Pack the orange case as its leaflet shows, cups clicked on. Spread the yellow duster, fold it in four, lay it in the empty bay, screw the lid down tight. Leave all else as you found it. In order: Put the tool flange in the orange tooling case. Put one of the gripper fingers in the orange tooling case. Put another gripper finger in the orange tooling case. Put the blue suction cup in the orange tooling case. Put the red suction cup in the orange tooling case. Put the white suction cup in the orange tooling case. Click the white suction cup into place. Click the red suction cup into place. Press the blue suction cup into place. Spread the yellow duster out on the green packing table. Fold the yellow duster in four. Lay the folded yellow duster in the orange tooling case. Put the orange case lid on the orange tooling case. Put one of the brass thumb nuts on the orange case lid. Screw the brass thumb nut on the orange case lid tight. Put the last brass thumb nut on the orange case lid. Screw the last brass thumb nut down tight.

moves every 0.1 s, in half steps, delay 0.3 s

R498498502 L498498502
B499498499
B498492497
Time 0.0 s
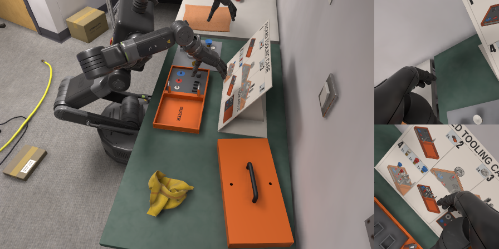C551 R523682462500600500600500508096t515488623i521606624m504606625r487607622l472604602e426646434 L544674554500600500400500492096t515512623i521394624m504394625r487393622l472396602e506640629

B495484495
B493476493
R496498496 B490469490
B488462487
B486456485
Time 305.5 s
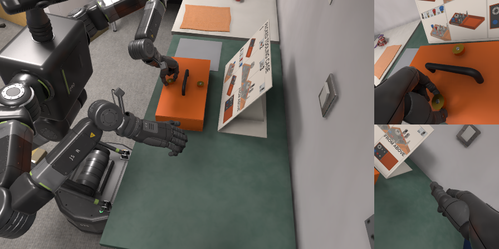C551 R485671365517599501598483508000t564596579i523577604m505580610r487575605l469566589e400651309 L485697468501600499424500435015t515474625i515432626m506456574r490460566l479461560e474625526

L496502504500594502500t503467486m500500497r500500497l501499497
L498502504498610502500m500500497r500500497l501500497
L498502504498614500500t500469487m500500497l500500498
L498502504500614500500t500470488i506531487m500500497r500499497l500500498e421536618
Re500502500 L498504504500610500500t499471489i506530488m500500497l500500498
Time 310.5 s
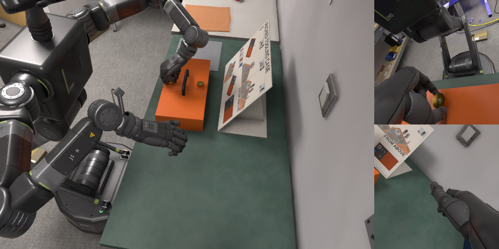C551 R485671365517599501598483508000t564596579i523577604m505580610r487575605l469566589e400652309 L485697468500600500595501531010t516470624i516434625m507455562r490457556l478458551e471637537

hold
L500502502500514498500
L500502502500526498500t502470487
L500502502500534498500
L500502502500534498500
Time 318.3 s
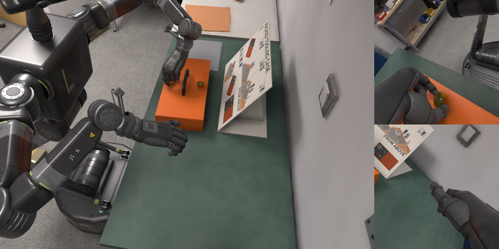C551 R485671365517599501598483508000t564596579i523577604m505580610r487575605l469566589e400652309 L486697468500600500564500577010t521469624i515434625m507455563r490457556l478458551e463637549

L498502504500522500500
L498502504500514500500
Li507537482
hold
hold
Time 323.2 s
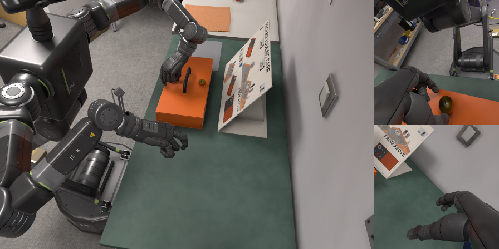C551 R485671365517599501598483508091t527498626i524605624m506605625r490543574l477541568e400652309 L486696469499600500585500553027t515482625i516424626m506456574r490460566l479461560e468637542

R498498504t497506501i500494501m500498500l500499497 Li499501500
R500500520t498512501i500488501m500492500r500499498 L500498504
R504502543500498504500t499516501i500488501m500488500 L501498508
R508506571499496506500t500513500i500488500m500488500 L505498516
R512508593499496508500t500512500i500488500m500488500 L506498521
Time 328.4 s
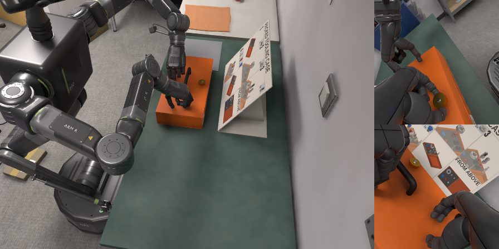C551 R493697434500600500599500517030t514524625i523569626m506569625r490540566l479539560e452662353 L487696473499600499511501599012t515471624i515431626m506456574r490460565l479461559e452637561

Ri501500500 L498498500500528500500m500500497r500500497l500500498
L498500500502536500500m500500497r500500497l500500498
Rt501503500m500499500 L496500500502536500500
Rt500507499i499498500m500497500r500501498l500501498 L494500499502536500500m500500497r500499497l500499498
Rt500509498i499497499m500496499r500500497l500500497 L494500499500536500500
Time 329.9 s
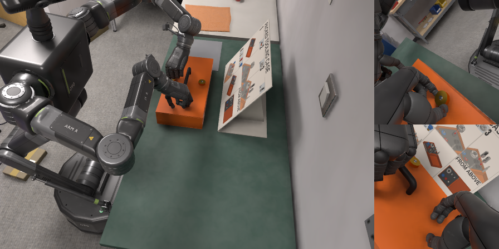C551 R493697434500600500599500517025t515526624i523566625m506567625r490541560l479540554e452662353 L489697472500600499551501586009t520467623i515433625m506455563r490457556l478458551e460638554

Rt500499500i500502500 L490500503502530502500
Rr500500501l500499502 L490500505502522502500
hold
Rr500500501
Lt496471487i507537484r499500500
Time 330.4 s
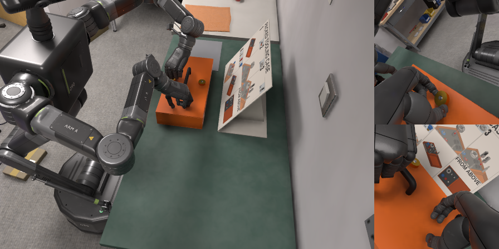C551 R493697434500600500599500517027t515526624i523568625m506568625r490541563l478540557e452662353 L488697473500600499565501576010t518468623i515432625m506455563r490457556l478458551e462637550

Rt500501500
Rt500502500i501500500l501500499 Lt497483494i504522493
Rr500500499 L496498502t500498500i500502500r501500500
Rl500501498 Lt500501500i500499500
Rr499500498 L496496502t500501500i500499500
Lt500502499i500499499
Lt500502500i500499500
Lt500510500i501493499m500501504r500502502l500501501
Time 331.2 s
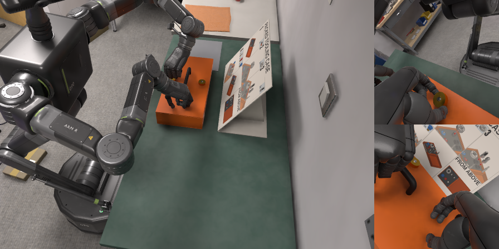C551 R493697434500600500599500517027t515526624i524568625m506568625r490541563l479540557e452662353 L488696473500600500566501575013t518470624i514429626m506455563r491457556l478458551e463637550

Lt499510501i501493500m500501506r499502506l501502505
Lt498508501i501496500m500500506r499500505l500502504
Li500501500m500500506r500501503l501502504
Lm500501505r500500502l501502503
Lm500501504r500500502l501501503
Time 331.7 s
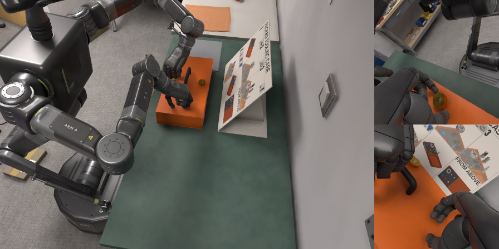C551 R493697434500600500599500517027t515526624i524568625m506568625r490541562l478540556e452662353 L488696473499600500567501574026t517480624i515422625m506456568r490459561l479460555e463637550

Lt499500500r500500502
R496514498 Lr500500502
R496504498 Lr500500502l500500501
R496490498 L500496498l500500501
R496468496t500501500r500500501l501500501 L500486498r500500502
R495446493t500497501i500501501m500501500r501499503l501499503 L498470500r500501501
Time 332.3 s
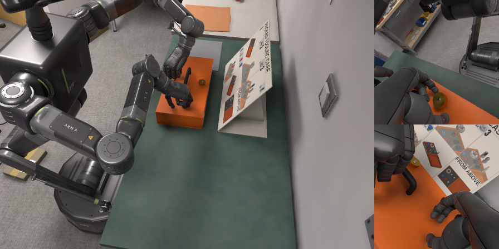C551 R493697434500600500599500517027t515526624i524568625m506568625r490541562l478540556e452662353 L488696473499600500567501574026t515482625i515424625m506457574r490459564l479461558e463637550

R488432477 L496448500
R482430458r500500502l500500502 L496430502500498500500e492470503
R476432434t500499500r500500501l500500501 L501432516500490500500
R469434419e462466430 L505444533500480500500
R464446406r500500501e449472421 L509464553500470500500
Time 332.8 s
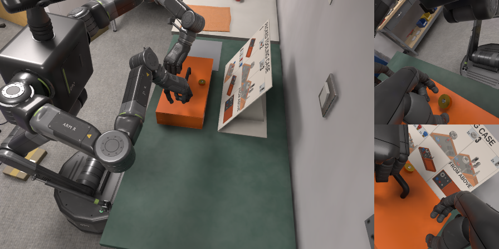C551 R492685430500600500599500517029t515525625i524569626m506569625r490540565l479539559e452656350 L488687473499600499566501575026t515481625i515424625m506457574r490460566l479461559e462634550

R462458402e437482416 L512476565500464500500
R461468398 L512486571502460500500
R461472396 L514486569502460500500
R461474398 L514486569502460500500
R466478409 L514486569500460498500
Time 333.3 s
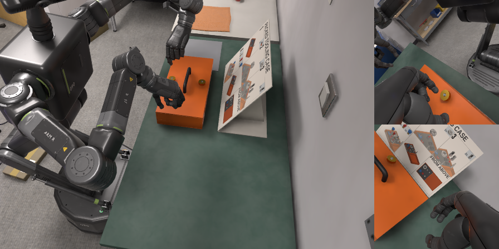C551 R484673408500600500599500517030t515524625i524569626m506569625r490540566l479539560e438650331 L491678486500600499546501589026t515481625i515424625m506457574r490460566l479461559e451633561

R476484436 L514486571500460498500
R485492467 L514486571500460500500
R493496487 L516486572502460500500
R498498496 L516488574502460500500
L514486571502460500500
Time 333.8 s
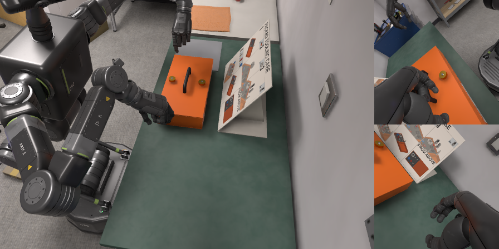C551 R477668389500600500599500517030t515524625i524569626m506569625r490540566l479539560e423650318 L494676502500600499516501599026t515481625i515424625m506457574r490460566l479461559e440637569

L512486571500460500500
L512484569500460498500
L514486569500460498500
L514486569502460500500
L514486569502462500500
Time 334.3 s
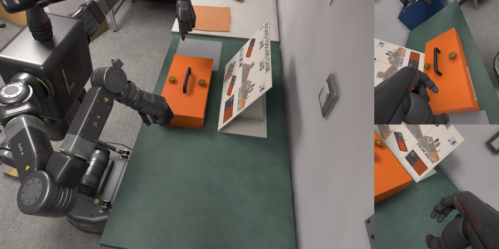C551 R477668389500600500599500517030t515524625i524569626m506569625r490540566l479539560e421650318 L498673522500600500477501597026t515482625i515424625m506457574r490460566l479461559e427643575

L514486569502460500500
L512486569500462500500
L511486557500468500500
L508490543500476500500
L504492522502486500500
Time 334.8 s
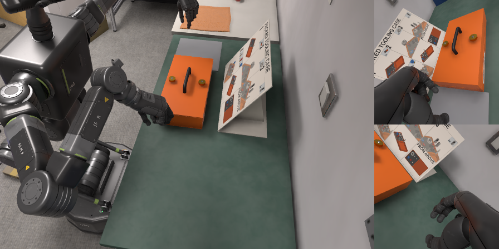C551 R477668389500600500599500517030t515524625i524569626m506569625r490540566l479539560e421650318 L502670540500600500446500584026t515482625i515424625m506457574r490460566l479461559e421646577

hold
hold
hold
hold
hold
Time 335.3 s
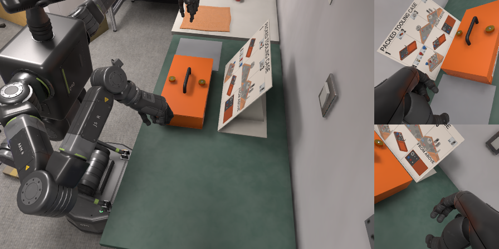C551 R477668389500600500599500517030t515524625i524569626m506569625r490540566l479539560e421650318 L503668547500600500436500577026t515482625i515424625m506457574r490460566l479461559e419646577

hold
R498500496
hold
hold
L498498498
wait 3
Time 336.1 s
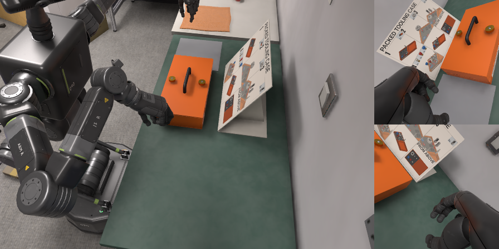C551 R477668388500600500599500517030t515524625i524569626m506569625r490540566l479539560e421650318 L503668547500600500437500577026t515482625i515424625m506457574r490460566l479461559e419646577

hold
hold
hold
hold
hold
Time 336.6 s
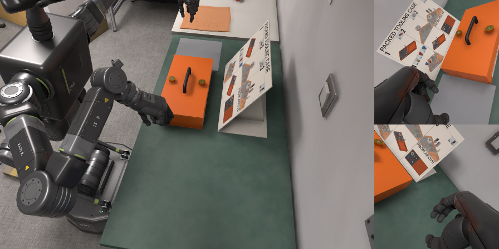C551 R477668388500600500599500517030t515524625i524569626m506569625r490540566l479539560e421650318 L503668547500600500437500577026t515482625i515424625m506457574r490460566l479461559e419646577

hold
hold
hold
hold
hold
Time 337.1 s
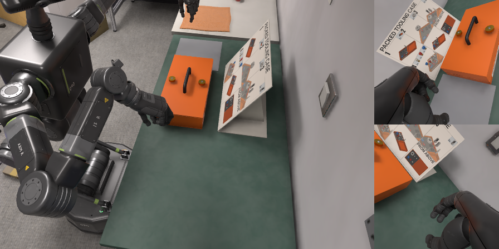C551 R477668388500600500599500517030t515524625i524569626m506569625r490540566l479539560e421650318 L503668547500600500437500577026t515482625i515424625m506457574r490460566l479461559e419646577

done
